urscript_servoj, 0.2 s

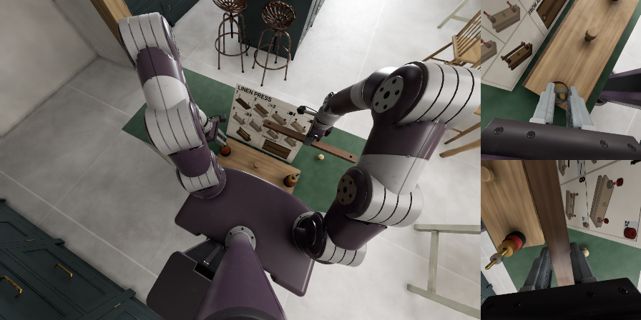R joints -16 31 8 109 0 33 106, 429 -86 238, 0 0 -100, 100 0 0, 31. L joints 44 15 39 121 59 30 7, 276 262 186, 17 -45 -88, -94 -35 0, 22. Torso joints 810. Base. Camera -8 26 860, 32 16 -93, 45 -89 0
servoj([-0.2720, 0.5329, 0.1461, 1.8963, -0.0067, 0.5692, 1.8452]) # right
rq_move(170) # right
servoj([0.7721, 0.2693, 0.6856, 2.1110, 1.0385, 0.5309, 0.1305]) # left
rq_move(194) # left
set_torso([0.810])
set_base([0.000, 0.000, 0.0000])

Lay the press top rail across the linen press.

servoj([-0.2720, 0.5324, 0.1457, 1.8962, -0.0067, 0.5703, 1.8452]) # right
rq_move(255) # right
servoj([0.7686, 0.2701, 0.6848, 2.1107, 1.0393, 0.5314, 0.1336]) # left
rq_move(140) # left
